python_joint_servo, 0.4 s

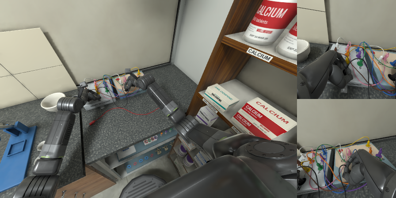R joints 37 12 -22 80 23 -55 57, 643 -93 74, 27 63 -72, 93 -37 2, 0, tips 19 40 105, 20 49 106, 7 45 63, -10 43 56, -22 42 51. L joints 35 13 -27 82 20 -53 64, 634 80 61, 28 -63 -72, -92 -39 -2, 1, tips 24 -35 106, 19 -56 108, 7 -45 63, -10 -42 56, -22 -42 51. Torso joints 381. Base. Camera 62 -29 572, 62 -25 -74, -37 -93 0
right.servo_j([0.639, 0.204, -0.386, 1.399, 0.403, -0.962, 1.003])
right.gripper.move(0.000)
right.move_thumb(0.019, 0.040, 0.105)
right.move_index(0.020, 0.049, 0.106)
right.move_middle(0.007, 0.045, 0.063)
right.move_ring(-0.010, 0.043, 0.056)
right.move_little(-0.022, 0.042, 0.051)
left.servo_j([0.617, 0.224, -0.464, 1.428, 0.352, -0.931, 1.124])
left.gripper.move(0.001)
left.move_thumb(0.024, -0.035, 0.106)
left.move_index(0.019, -0.056, 0.108)
left.move_middle(0.007, -0.045, 0.063)
left.move_ring(-0.010, -0.042, 0.056)
left.move_little(-0.022, -0.042, 0.051)
torso.move(0.381)
base.move(0.000, 0.000, 0.000)

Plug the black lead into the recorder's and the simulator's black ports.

right.servo_j([0.630, 0.202, -0.389, 1.381, 0.401, -0.953, 0.998])
right.move_thumb(0.022, 0.062, 0.090)
right.move_index(0.025, 0.030, 0.090)
right.move_middle(0.007, 0.044, 0.063)
right.move_little(-0.021, 0.041, 0.052)
left.servo_j([0.607, 0.216, -0.470, 1.400, 0.346, -0.914, 1.120])
left.gripper.move(0.000)
left.move_thumb(0.021, -0.059, 0.090)
left.move_index(0.024, -0.033, 0.090)
left.move_middle(0.007, -0.044, 0.063)
left.move_ring(-0.011, -0.043, 0.056)
left.move_little(-0.021, -0.041, 0.052)
